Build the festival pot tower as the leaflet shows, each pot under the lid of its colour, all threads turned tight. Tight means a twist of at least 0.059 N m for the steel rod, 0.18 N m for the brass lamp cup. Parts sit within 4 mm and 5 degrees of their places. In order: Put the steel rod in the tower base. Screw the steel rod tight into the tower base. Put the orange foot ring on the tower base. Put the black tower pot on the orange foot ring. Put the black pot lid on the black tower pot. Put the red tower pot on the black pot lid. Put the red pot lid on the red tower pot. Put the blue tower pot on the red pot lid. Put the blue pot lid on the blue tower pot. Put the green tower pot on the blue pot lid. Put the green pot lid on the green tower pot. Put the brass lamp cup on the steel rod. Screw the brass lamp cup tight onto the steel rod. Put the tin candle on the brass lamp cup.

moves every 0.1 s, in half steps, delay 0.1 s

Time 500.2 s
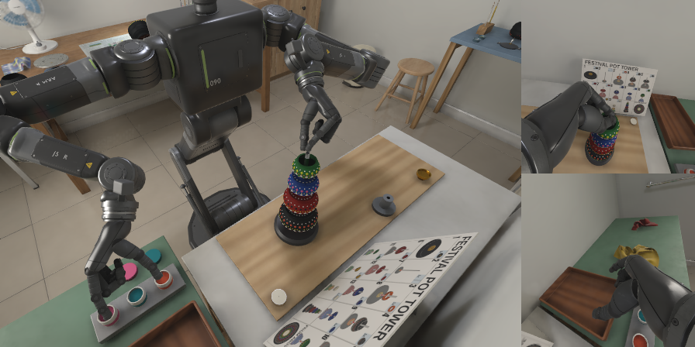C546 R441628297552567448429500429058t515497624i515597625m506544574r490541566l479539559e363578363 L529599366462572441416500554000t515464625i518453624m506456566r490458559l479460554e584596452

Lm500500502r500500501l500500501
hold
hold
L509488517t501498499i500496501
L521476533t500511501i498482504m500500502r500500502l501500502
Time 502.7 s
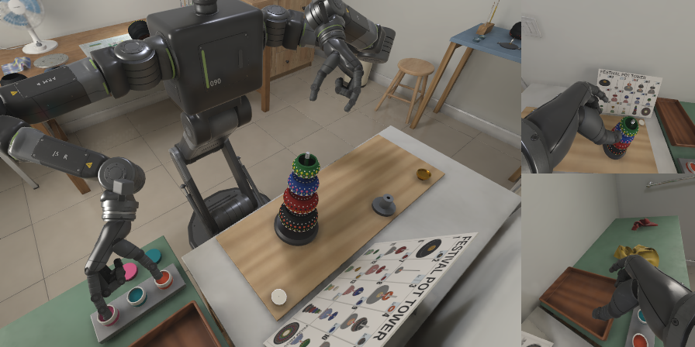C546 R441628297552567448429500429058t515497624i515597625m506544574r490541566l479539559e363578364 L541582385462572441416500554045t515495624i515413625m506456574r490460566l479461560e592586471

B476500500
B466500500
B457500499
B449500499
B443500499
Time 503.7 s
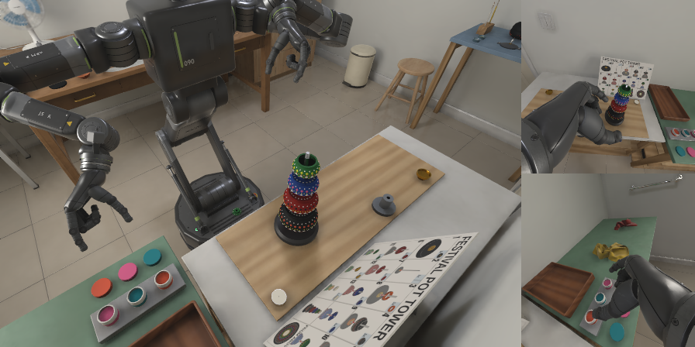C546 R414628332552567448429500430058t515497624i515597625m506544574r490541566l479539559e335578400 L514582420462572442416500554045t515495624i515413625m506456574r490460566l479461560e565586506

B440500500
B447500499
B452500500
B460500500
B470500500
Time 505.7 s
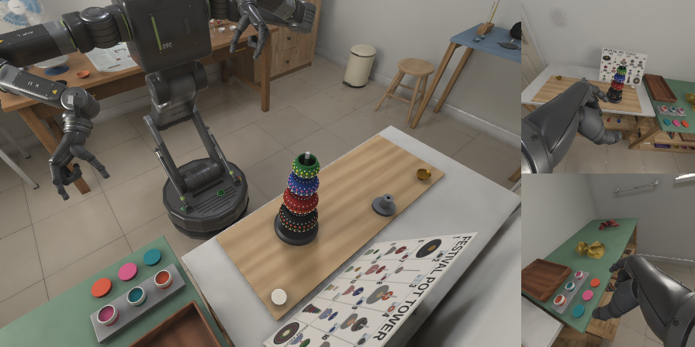C546 R389629364552567447429500430058t515497624i515597625m506544574r490541566l479539559e311579431 L490582451462572441416500554045t515495624i515413625m506456574r490460566l479461560e541586537

R501534501e500538500 L503536500e501552484
R501544501e501544499 L503544500e501560484
R501552501e503548497 L503552500e501566484
R501560501501500501500e504550496 L501562501501500501500e501572484
R501558501e504548496 L501558501e502570483
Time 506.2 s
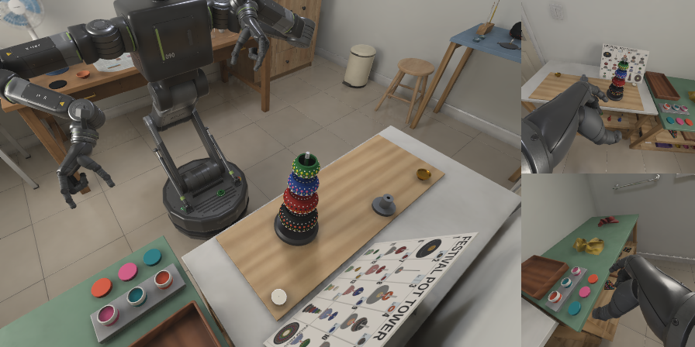C546 R389639364552567447429500430058t515497624i515597625m506544574r490541566l479539559e311588431 L490592451462572442416500554045t515495624i515413625m506456574r490460566l479461560e541600533

R503550500e503546497 L503552500e502562483
R503540500e501542499 L503542500e505552483
R501540501e501540499 L501542501e505552483
R500542503e501538499 L501542501e507550481
R501542501e501538499 L501544501e507552479
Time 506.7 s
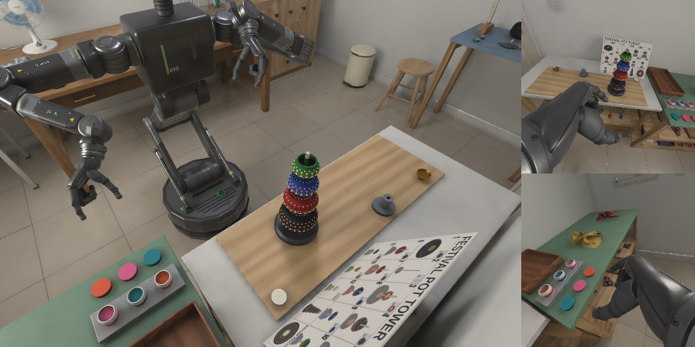C546 R390651363552568448429500430058t515497624i515597625m506544574r490541566l479539559e312599430 L490605451462572442416499554045t515495624i515413625m506456574r490460566l479461560e542615529

R501546501e503540497 L503544500e508554477
R503548500e503540497 L501548501e506558476
R501548501e503540497 L501548501e506556476
R501544501e503538497 L501546501e508554474
R501542501e501536499 L503544500501500501500e509552473
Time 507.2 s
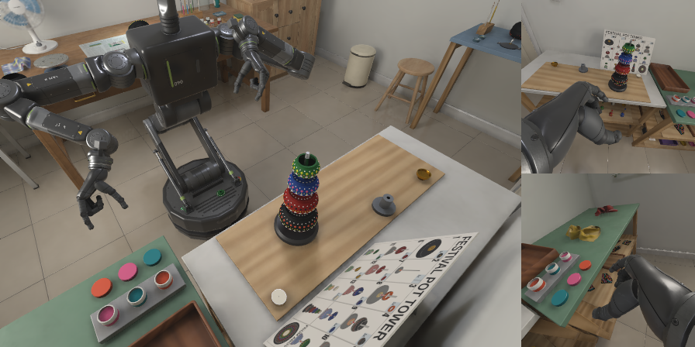C546 R390664363552568448429500430058t515497624i515597625m506544574r490541566l479539559e313610429 L490618451462572442416499554045t515495624i515413625m506456574r490460566l479461560e544631523

R500546503e503536497 L506558497503500503500e509560479
R500546503e503536497 L510568493504500504500e509566481
R501546501e504536498 L514580488506500506500e510576487
R501546501501500501500e506536497 L515586484509500505500e510580487
R501546501e506534497 L514584486509500505500e510578487
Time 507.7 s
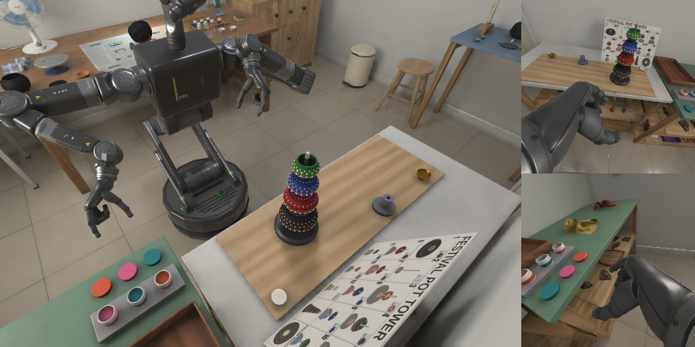C546 R390675363551568448429500430058t515497624i515597625m506544574r490541566l479539559e313617428 L492631449460573444416496554045t515495624i515413625m506456574r490460566l479461560e545643519

R500544503e506532500 L514586486509500505500e508578488
R500540503e506530500 L512580487507500507500e510576487
R500540503e507530501 L512584487507500507500e510580487
R501542501e507530501 L512590487507500507500e510584487
R501550501e510534498 L512596487509500505500e510588490
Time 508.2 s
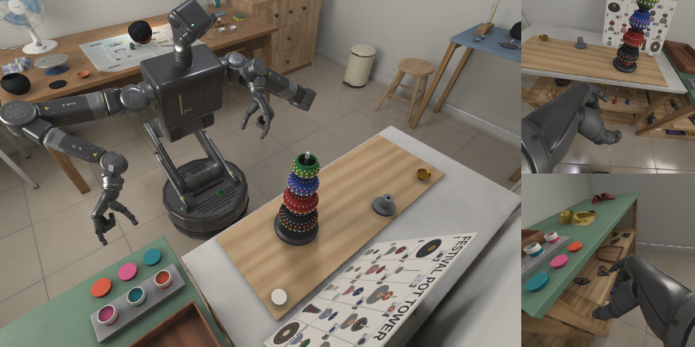C546 R390686363551569449429500430058t515497624i515597625m506544574r490541566l479539559e315625428 L495652445456574449416487553045t515495624i515413625m506456574r490460566l479461560e547662516

R503564500503500503500e514540488 L512596487510500507500e510586490
R503578497506500506500e518548481 L512590487509500508500e508584488
R504590496510500507500e521556475 L512594487509500508500e508586488
R504594496510500507500e521560473 L512596487509500508500e508590488
R504590498510500507500e521558475 L511594488510500507500e510588484
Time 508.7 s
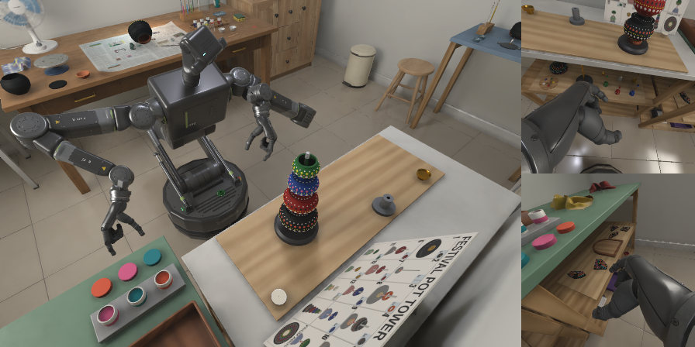C546 R390703363549572451429501430058t515497624i515597625m506544574r490541566l479539559e318635425 L497675441452575455418478552045t515495624i515413625m506456574r490460566l479461560e550683513

R503576500507500507500e519550483 L508578491509500505500e511578477
R501556501506500506500e515538487 L506558494506500506500e509560479
R500534500e511524491 L501536499e505540489
R499514501 L501516501501500501500
L500506503
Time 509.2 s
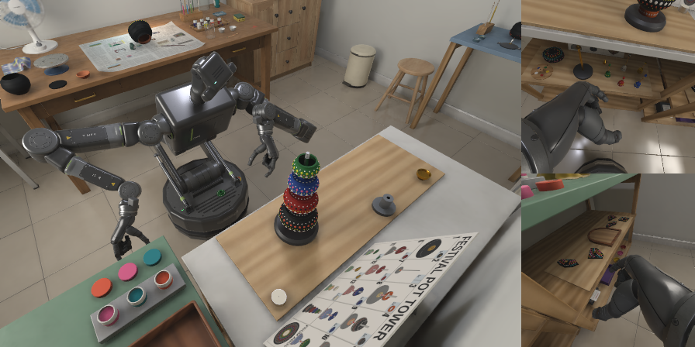C546 R391720362546577456429502430058t515497624i515597625m506544574r490541566l479539559e322645421 L499693439448575459419471551045t515495624i515413625m506456574r490460566l479461560e552699509

hold
R501502501
hold
hold
L501508499496504499500t500494500i500507500
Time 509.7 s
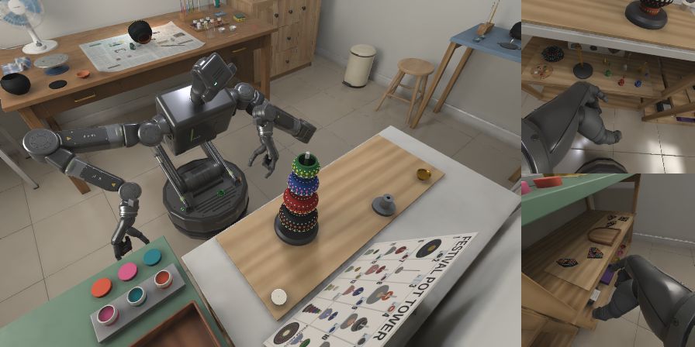C546 R391721362546577456429502430058t515497624i515597625m506544574r490541566l479539559e322646421 L499694439448575460419471551045t515495624i515413625m506456574r490460566l479461560e552700509

L501516493491510495500t500488500i500511500e505506532
L502532483486518492500t501495500i501505500e503516552
L505540477481524491500i500501500
L505548474477528489500t500498500i500502500
L505552474476530488500
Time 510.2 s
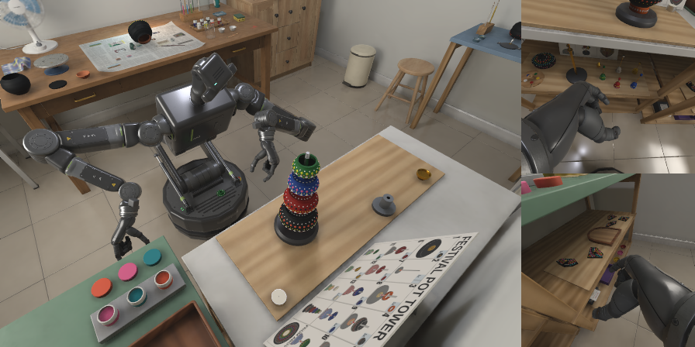C546 R391721362546577456429502430058t515497624i515597625m506544574r490541566l479539559e322646421 L499699436447575460424479561034t515487624i515420625m506456574r490460566l479461560e552702517

L498562479476532488500t500496500
L494574486480534489500t500496500i500504500
L484588499483536492500t501490499i501511499m500500498r500500497l500500498
L478602512489538495500t500498500i500502500m500500501r499500500l500500499
L471608522494538497500t500501500i500497500m500500501l500500501
